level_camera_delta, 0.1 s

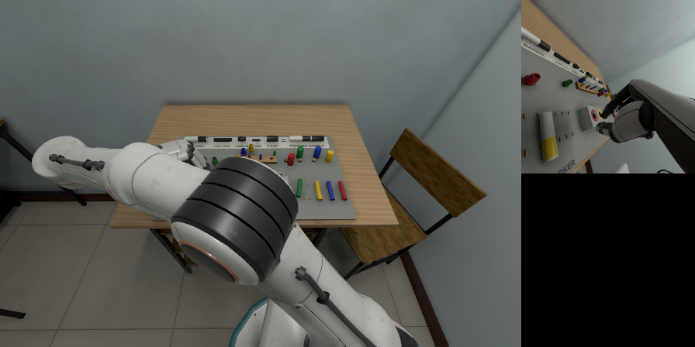R -157 505 380, 54 84 -7, 65 -36 68, 0, tips 29 53 178, 31 86 179, 8 51 103, -13 47 96, -28 48 88. Camera 1434, 0 78 63, 100 0 0

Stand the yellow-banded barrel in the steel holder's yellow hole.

R485506496508511511500t500500500i500501499m500500500r500500499l501500501
